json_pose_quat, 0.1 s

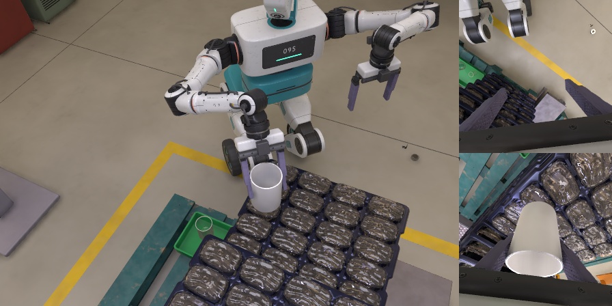R 638 -277 706, 50 -4 -87, 7 100 0, 88. L 397 196 667, 0 0 -100, 0 100 0, 128. Camera 1215 -509 1641, -62 14 -78, 31 95 -7
{"right": {"position": [0.638, -0.277, 0.706], "rotation": [0.259, 0.035, 0.965, -0.009], "gripper": 0.088}, "left": {"position": [0.397, 0.196, 0.667], "rotation": [0.000, 0.000, -1.000, 0.000], "gripper": 0.128}}

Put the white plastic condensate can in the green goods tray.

{"right": {"position": [0.634, -0.282, 0.707], "rotation": [0.260, 0.039, 0.965, -0.010], "gripper": 0.078}}
